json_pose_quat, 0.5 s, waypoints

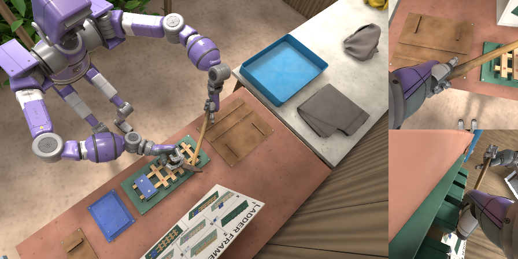R 747 -32 857, 96 -22 -15, 23 97 5, 0, tips 17 40 106, 19 51 108, 7 44 67, -10 41 60. L 639 223 870, -44 -53 -72, -72 -28 64, 0, tips 64 -97 78, 22 -38 63, 6 -41 52, -12 -41 47. Base. Camera 903 -226 1770, -23 37 -90, 75 65 8
{"right": {"position": [0.747, -0.032, 0.857], "rotation": [0.649, 0.104, 0.751, -0.059], "gripper": 0.000, "thumb": [0.017, 0.040, 0.106], "index": [0.019, 0.051, 0.108], "middle": [0.007, 0.044, 0.067], "ring": [-0.010, 0.041, 0.060]}, "left": {"position": [0.639, 0.223, 0.870], "rotation": [0.367, 0.798, -0.475, -0.057], "gripper": 0.000, "thumb": [0.064, -0.097, 0.078], "index": [0.022, -0.038, 0.063], "middle": [0.006, -0.041, 0.052], "ring": [-0.012, -0.041, 0.047]}, "base": [0.000, 0.000, 0.000]}

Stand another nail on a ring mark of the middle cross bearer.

{"right": {"position": [0.747, -0.033, 0.854], "thumb": [0.018, 0.042, 0.105], "index": [0.020, 0.048, 0.106], "middle": [0.007, 0.044, 0.068]}, "left": {"position": [0.640, 0.223, 0.871], "rotation": [0.371, 0.795, -0.478, -0.048], "thumb": [0.064, -0.096, 0.080], "index": [0.022, -0.039, 0.058], "middle": [0.005, -0.045, 0.052], "ring": [-0.012, -0.042, 0.046]}}
